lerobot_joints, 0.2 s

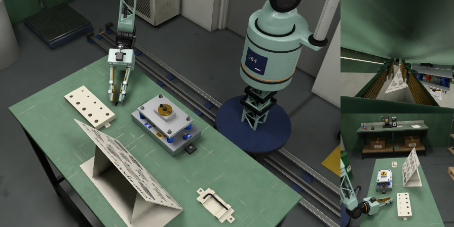R joints 42 65 103 91 67 12, 816 -282 24, 68 63 -37, -68 73 0, 28. Torso joints 167. Base. Camera 1390 741 1198, -44 -50 -75, -74 67 -1
{"j1.pos": 41.7, "j2.pos": 65.5, "j3.pos": 103.3, "j4.pos": 90.8, "j5.pos": 67.4, "j6.pos": 12.0, "grip.pos": 16, "t1.pos": 166.6, "forward.pos": 0.0, "left.pos": 0.0, "turn_left.pos": 0.0}

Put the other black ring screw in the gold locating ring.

{"j1.pos": 41.6, "j2.pos": 65.5, "j3.pos": 103.3, "j4.pos": 90.8, "j5.pos": 67.4, "j6.pos": 12.0, "grip.pos": 0, "t1.pos": 166.5, "forward.pos": 0.0, "left.pos": -0.1, "turn_left.pos": 0.0}
